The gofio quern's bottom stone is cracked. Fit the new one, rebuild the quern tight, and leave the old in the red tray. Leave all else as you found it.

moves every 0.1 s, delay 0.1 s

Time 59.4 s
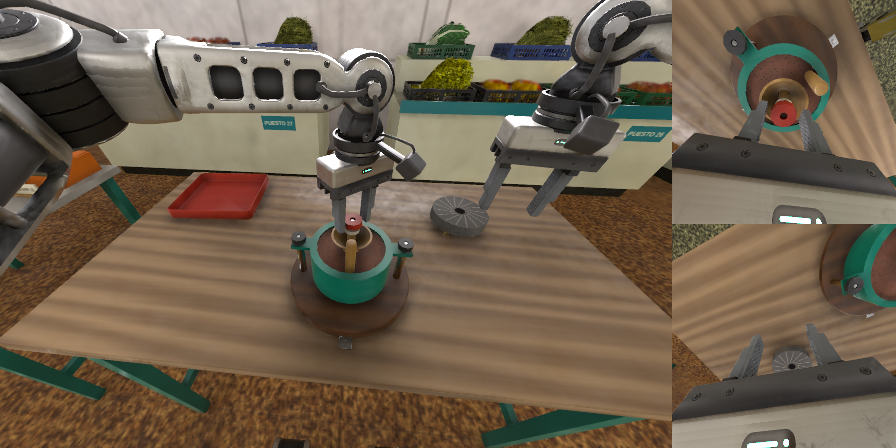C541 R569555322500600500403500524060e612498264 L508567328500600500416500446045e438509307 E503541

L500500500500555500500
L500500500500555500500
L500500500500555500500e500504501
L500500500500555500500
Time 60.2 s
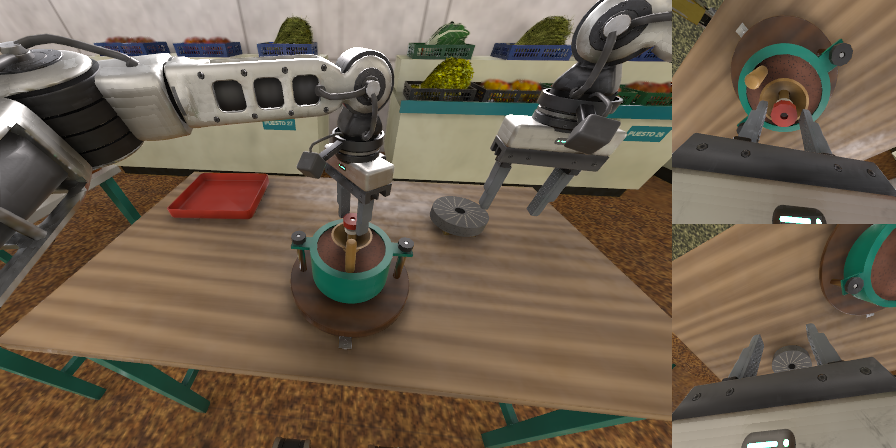C541 R569555322500600500403500524060e612498264 L508567328500600500452500588045e438515309 E503541

hold
L500500500
L500500500500499500460
L500500500500500500460
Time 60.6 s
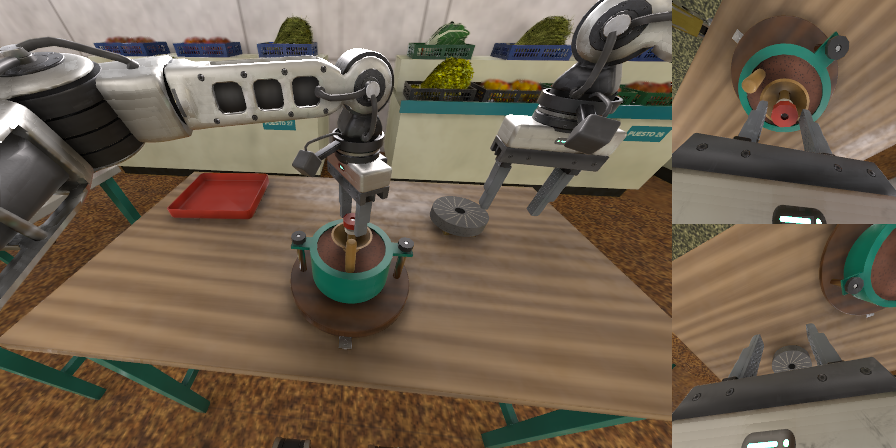C541 R569555322500600500403500524060e612498264 L508567328500600500458500591045e438516309 E503541

L500500500500500500460
L500500500500500500490
L500500500500500500490
L500500500500500500490
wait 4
L500499500500478500500
L500499500500456500500
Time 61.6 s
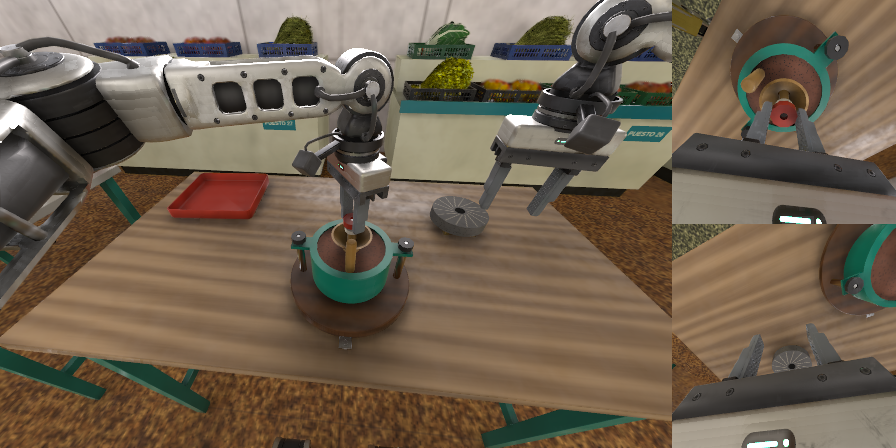C541 R569555322500600500403500524060e612498264 L508567328500600500458500591034e438515309 E503541

L500499500500449500500e501491498
L500499500500449500500
L500499500500448500500
L500499500500447500500
